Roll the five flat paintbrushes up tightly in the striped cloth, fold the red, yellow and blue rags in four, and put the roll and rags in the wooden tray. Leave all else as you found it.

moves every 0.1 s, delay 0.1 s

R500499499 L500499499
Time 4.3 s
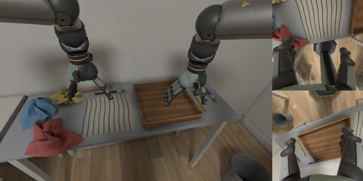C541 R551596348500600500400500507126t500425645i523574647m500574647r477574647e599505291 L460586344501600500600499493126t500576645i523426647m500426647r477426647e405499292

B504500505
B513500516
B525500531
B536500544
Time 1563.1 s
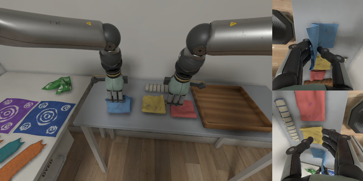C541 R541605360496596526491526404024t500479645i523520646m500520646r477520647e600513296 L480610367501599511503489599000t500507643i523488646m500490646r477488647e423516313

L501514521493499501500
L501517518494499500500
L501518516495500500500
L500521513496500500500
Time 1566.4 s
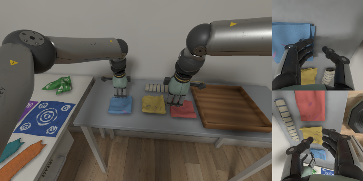C541 R541605360496596526491526404024t500479645i523520646m500520646r477520647e600513296 L481629395500598517503483598025t500522645i523480647m500480646r477480647e441534323

L500477499
L500474495
L499472490
L499471486
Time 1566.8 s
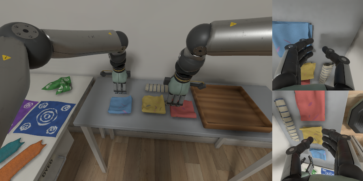C541 R541605360496596526491526404024t500479645i523520646m500520646r477520647e600513296 L481620395500598519503481598025t500522645i523480647m500480646r477480647e441529321

L498474484
L499485489
hold
hold
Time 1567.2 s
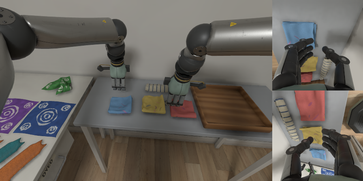C541 R541605360496596526491526404024t500479645i523520646m500520646r477520647e601513296 L481610390500598519503481598025t500522645i523480647m500480646r477480647e436522319

hold
R501499499500502500500t500499500i500501500m500501500r500501500 L500499498500498499500i500499500r500499500
R502499499499503501500 L500499497499497498500
R505499501497506504500 L500499497497494497500
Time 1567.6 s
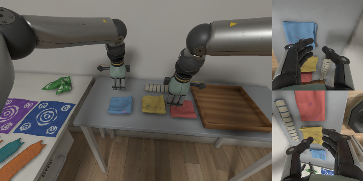C541 R541605360496596526490526404024t500479645i523520646m500520646r477520647e600513296 L481610390500598518501481598025t500522645i523480647m500480646r477480647e436523319

R508500502495509506500t500499500 L501499497495491495500
R511500503493511507500 L502500497493489494500
R511500503493512508500 L501500496492488494500
R511499504493513508500 L501500496493487493500
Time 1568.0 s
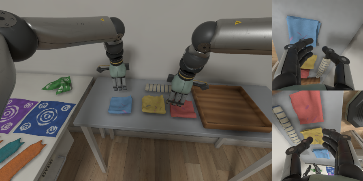C541 R544605361492598520477518404026t500478645i523521646m500521646r477521647e603516296 L482610389505599512488489599025t500522645i523479647m500480646r477479647e436525320

R512499504493513508500e505506500 L501499495493486493500
R511500503493513508500e505507500 L500500495493487493500
R511500503493513508500 L501500496493487493500
R512500503492513508500 L501499496492487493500
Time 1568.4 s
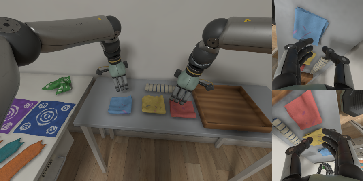C541 R549605363483598512457503410026t500477645i523521646m500521646r477521647e607519295 L482610388514599503469502595025t500522645i523479647m500480646r477479647e435528321

R512499503493513508500 L501500495492487493500e502504502
R511500503493513508500 L501500495493487494500e499502501
R511500503493513508500 L500499495493487494500e497505501
R511499503493512508500 L500500495493487493500
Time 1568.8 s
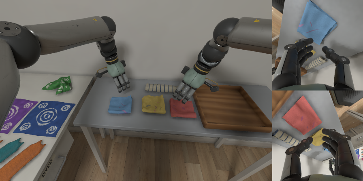C541 R554605364473596505440487421026t500477645i523521646m500521646r477521647e611523294 L483610386524597495451516586025t500522645i523479647m500480646r477479647e434530321

R512500503493513508500 L500501495492487492500
R512500503493513508500 L500501495492487493500
R512500503492513508500 L501501495493487493500
R512500503492513508500 L501500495493487493500e487506499
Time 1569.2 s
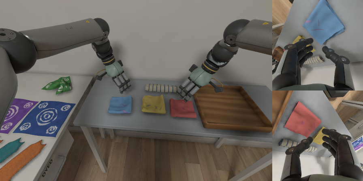C541 R559605366462593501429472435026t500477645i523521646m500521646r477521647e614527294 L484611385535593490438531572025t500522645i523479647m500480646r477479647e429534321

R511500503493513508500 L501500494492487493500
R511500503493513507500 L501499494493487493500
R512500503493513508500 L501501494492487493500
R511500502493513508500 L500501495492488493500
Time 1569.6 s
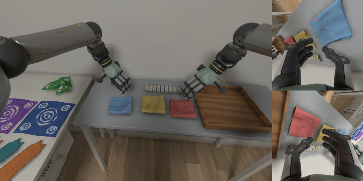C541 R564606368452587499422456455026t500477645i523521646m500521646r477521647e617532293 L485611383547588489429545554025t500522645i523479647m500480646r477479647e422537320

R511500502493513508500 L501500495493487493500
R511500503493513508500 L501500494493487493500
R511500503493513508500 L501500494493487493500
R511500502493513508500 L501501494493487493500
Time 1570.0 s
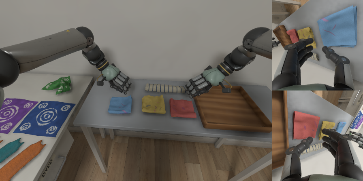C541 R569606370441581500422443476026t500477645i523521646m500521646r477521647e620537292 L485611381558581489426557534025t500522645i523479647m500480646r477479647e414544319

R511500502493513508500 L501500494493487493500
R510500502494511507500 L501500495493488493500
R509500501495509506500 L500500496494490494500
R506499501496507504500 L500500497496493496500
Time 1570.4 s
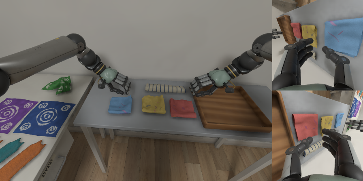C541 R574606372433574503426433497026t500477645i523521646m500521646r477521647e623542291 L486611380567574493427567513025t500522645i523479647m500480646r477479647e405551316

R503500500498505502500 L500499497498496497500
R500499499499502501500
hold
hold
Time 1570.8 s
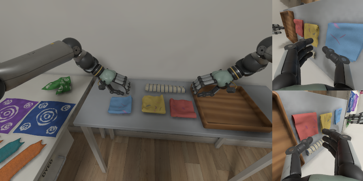C541 R576606372430571506429430505026t500477645i523521646m500521646r477521647e624544290 L486611379571570495430571505025t500522645i523479647m500480646r477479647e401555314

L500500499
R500499499
hold
B503499500
B511497500
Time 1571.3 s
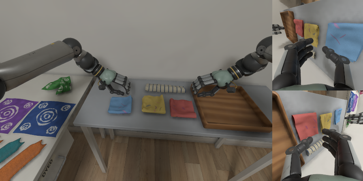C541 R576606372430571505429430505026t500477645i523521646m500521646r477521647e624544290 L486611379571570495430571505025t500522645i523479647m500480646r477479647e402555314

B522494500
B532492500
B540489500
B545488500
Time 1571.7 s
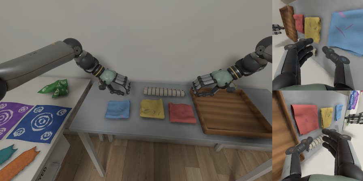C541 R576606373430571505429430505026t500477645i523521646m500521646r477521647e623544289 L486611380571570495430571506025t500522645i523479647m500480646r477479647e402555313

B545488500
L499497497500500500500 B544488500
B540489500
B531492500
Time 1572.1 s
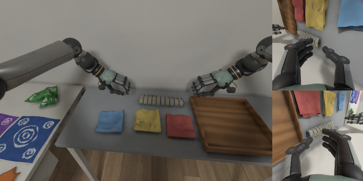C541 R576606372430571505429430505026t500477645i523521646m500521646r477521647e623544288 L486611379571570495430571505025t500522645i523479647m500480646r477479647e401555311

B521495500
B510497500
hold
hold
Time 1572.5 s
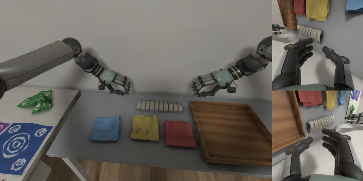C541 R576606372430571505429430505026t500477645i523521646m500521646r477521647e624544288 L486611378571571495430571505025t500522645i523479647m500480646r477479647e401554313

hold
hold
hold
hold
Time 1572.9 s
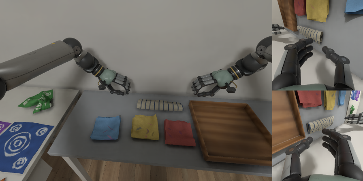C541 R576606373430571505429430505026t500477645i523521646m500521646r477521647e624544290 L486611379571570495430571505025t500522645i523479647m500480646r477479647e402555314

hold
hold
hold
R499500499 L501501499
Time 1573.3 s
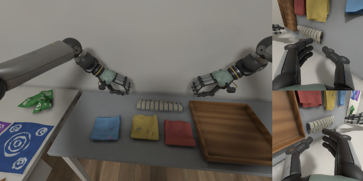C541 R576606372430571505429430505026t500477645i523521646m500521646r477521647e624544290 L486611379571570495430571505025t500522645i523479647m500480646r477479647e402555314

R498502499 L503504498
R497504498 L505508497
R496507497 L507511497
R495509497 L509514496
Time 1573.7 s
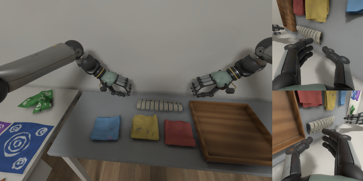C541 R575608372430571505429430505026t500477645i523521646m500521646r477521647e624544290 L488614379571571495430571505025t500522645i523479647m500480646r477479647e402556314

R494509498 L511516496
R494509498 L511517496
R494510497 L511516496
R495508497 L510515496
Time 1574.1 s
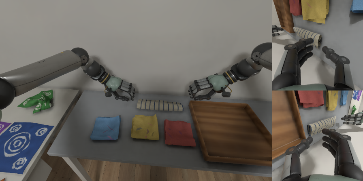C541 R573612372430571505429430505026t500477645i523521646m500521646r477521647e625547290 L493622378571571495430571505025t500522645i523479647m500480646r477479647e404560315

R495507498 L508513496
R497505498 L505508497
R497503499 L504504498
L502502499
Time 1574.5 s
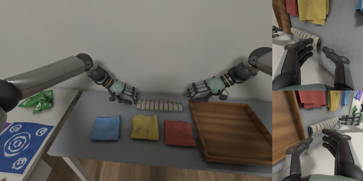C541 R572615371430571505429430505026t500477645i523521646m500521646r477521647e625550289 L496627377571571495430571505025t500522645i523479647m500480646r477479647e406563316

hold
hold
L499499498
Lt500502500i500498500m500498500r500498500
L500499499
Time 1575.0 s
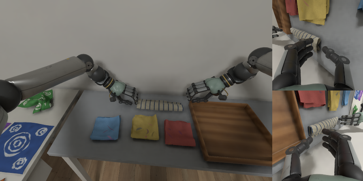C541 R571616371430571505429430505026t500477645i523521646m500521646r477521647e625550290 L496627377571571495430571505025t500522645i523479647m500480646r477479647e406564316

L502500499t500502500i500498500r500498500
L504501499
L505502499
L507503499
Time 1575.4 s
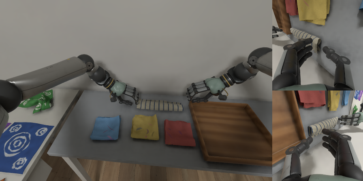C541 R571616371430571505429430505026t500477645i523521646m500521646r477521647e625550290 L497628377571571495430571505028t500524645i523477647m500478646r477477647e407564316

L508503498
L509502498
L509501498
L509500499
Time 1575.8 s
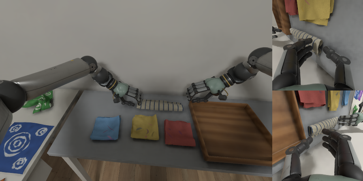C541 R571616371430571505429430505026t500477645i523521646m500521646r477521647e625550290 L501629377571571495430571505029t500524645i523477647m500478646r477477647e409565317

L507499499
L505499498
hold
L501499499
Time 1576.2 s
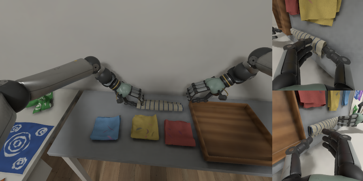C541 R571616371430571505429430505026t500477645i523521646m500521646r477521647e625550290 L504629377571571495430571505029t500524645i523477647m500478646r477477647e411566318

L500499499
hold
hold
L500499499500500501500
L501499499
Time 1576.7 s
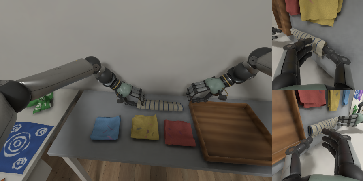C541 R571616371430571505429430505026t500477645i523521646m500521646r477521647e625550290 L504629377571571495430571505029t500524645i523477647m500478646r477477647e411566318

L502499499500500501500
L503499499500500501500
L504499499500500502500
L503499498
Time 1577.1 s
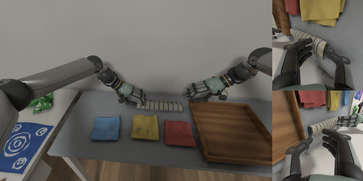C541 R571616371430571505429430505026t500477645i523521646m500521646r477521647e625550290 L506629377569572495428569505029t500524645i523477647m500478646r477477647e412565318

L502499498500500501500
L501499499
hold
hold
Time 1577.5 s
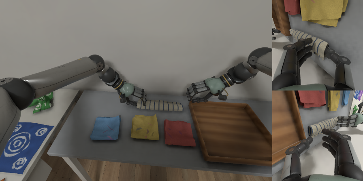C541 R571616371430571505429430505026t500477645i523521646m500521646r477521647e625550290 L507629377568573495427568505029t500524645i523477647m500478646r477477647e414565319

hold
L498499498501501499500t500497500i500504500m500503500r500504500
L497499498501501497500t500496500i500505500m500504500r500505500
L497499499500500496500t500496500i500505500r500505500
L496498500500500496500t500496500i500505500m500504500r500506500
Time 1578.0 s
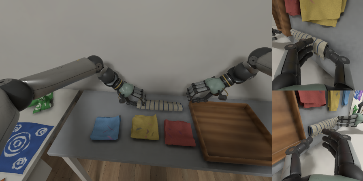C541 R571616371430571505429430505026t500477645i523521646m500521646r477521647e625550290 L506629376570571494429570506024t500522645i523481647m500480646r477481647e413565319

L496498500500500495500t500496500i500505500m500504500r500505500
L497499499499500495500t500496500i500505500m500504500r500506500
L497500498499500496500t500496500i500505500m500504500r500506500
L497499499500500496500t500496500i500505500m500504500r500506500
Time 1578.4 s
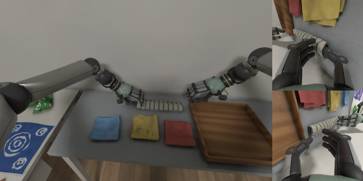C541 R571616371430571505429430505026t500477645i523521646m500521646r477521647e625550290 L505629377574567494434575505015t500518645i523486647m500485646r477487647e411567317

L497500499500500496500t500496501i500505500m500504501r500506500
L497500499500500496500t500496501i500505500m500504501r500506500
L497500499500500496500t500495500i500506500m500505500r500506500
L498500499500500497500t500494500i500506500m500506500r500506500
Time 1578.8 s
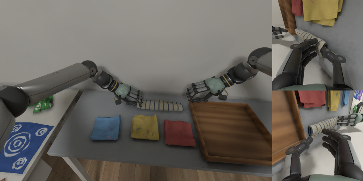C541 R571616371430571505429430505026t500477645i523521646m500521646r477521647e625550290 L504629377578562494438578505006t500513645i523492647m500489647r477494647e409570316

Lt500494500i500506500m500506500r500505500
Lt500494500i500505500m500506500
Lt500494499m500507499r500502499
Lt500492499
